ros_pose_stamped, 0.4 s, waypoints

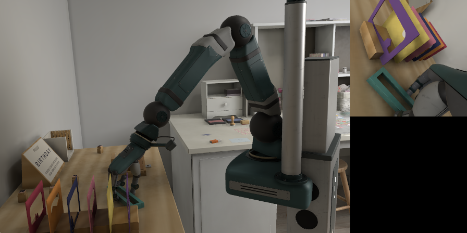R 320 451 835, 11 -4 -99, 38 93 0, 19, tips 15 23 125, 15 71 126, 7 43 73. Base. Camera -243 1054 1204, 53 -83 -19, -85 -53 -4
pose: {position: {x: 0.3200, y: 0.4515, z: 0.8352}, orientation: {x: 0.193, y: 0.980, z: -0.010, w: 0.057}}
gripper: {position: 0.0194}
thumb: {thumb_x: 0.0149, thumb_y: 0.0225, thumb_z: 0.1245}
index: {index_x: 0.0146, index_y: 0.0705, index_z: 0.1256}
middle: {middle_x: 0.0067, middle_y: 0.0434, middle_z: 0.0731}
base: {forward: 0.0000, left: 0.0000, turn_left: 0.000}

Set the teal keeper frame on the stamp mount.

pose: {position: {x: 0.3269, y: 0.4411, z: 0.8594}, orientation: {x: 0.199, y: 0.978, z: -0.018, w: 0.057}}
gripper: {position: 0.0044}
thumb: {thumb_x: 0.0150, thumb_y: 0.0284, thumb_z: 0.1236}
index: {index_x: 0.0152, index_y: 0.0635, index_z: 0.1243}
middle: {middle_x: 0.0067, middle_y: 0.0434, middle_z: 0.0690}
